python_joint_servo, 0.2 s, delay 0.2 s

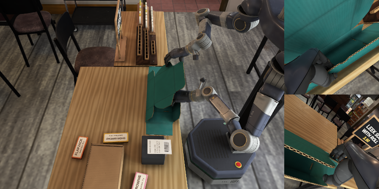R joints 53 67 -101 125 19 -90 84, 445 -167 938, 15 -3 -99, 97 -21 15, 56, tips 15 12 124, 21 83 125, 4 82 125, -13 83 121, -27 85 109. L joints 48 44 -118 105 -17 -53 86, 453 7 825, 30 -24 -92, -92 20 -35, 0, tips 15 -33 123, 21 -45 124, 4 -44 124, -12 -42 118, -27 -49 109. Torso joints 588. Base. Camera 667 824 1843, -2 -65 -76, -100 3 0
right.servo_j([0.924, 1.172, -1.771, 2.182, 0.337, -1.566, 1.469])
right.gripper.move(0.056)
right.move_thumb(0.015, 0.012, 0.124)
right.move_index(0.021, 0.083, 0.125)
right.move_middle(0.004, 0.082, 0.125)
right.move_ring(-0.013, 0.083, 0.121)
right.move_little(-0.027, 0.085, 0.109)
left.servo_j([0.833, 0.776, -2.062, 1.828, -0.303, -0.929, 1.499])
left.gripper.move(0.000)
left.move_thumb(0.015, -0.033, 0.123)
left.move_index(0.021, -0.045, 0.124)
left.move_middle(0.004, -0.044, 0.124)
left.move_ring(-0.012, -0.042, 0.118)
left.move_little(-0.027, -0.049, 0.109)
torso.move(0.588)
base.move(0.000, 0.000, 0.000)

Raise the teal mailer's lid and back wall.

right.servo_j([0.954, 1.136, -1.852, 2.206, 0.300, -1.567, 1.498])
right.gripper.move(0.055)
right.move_index(0.021, 0.082, 0.125)
right.move_middle(0.004, 0.081, 0.125)
left.servo_j([0.831, 0.776, -2.060, 1.820, -0.290, -0.924, 1.500])
left.move_thumb(0.016, -0.068, 0.106)
left.move_index(0.018, -0.025, 0.113)
left.move_middle(0.006, -0.033, 0.118)
left.move_ring(-0.011, -0.039, 0.117)
left.move_little(-0.027, -0.050, 0.109)
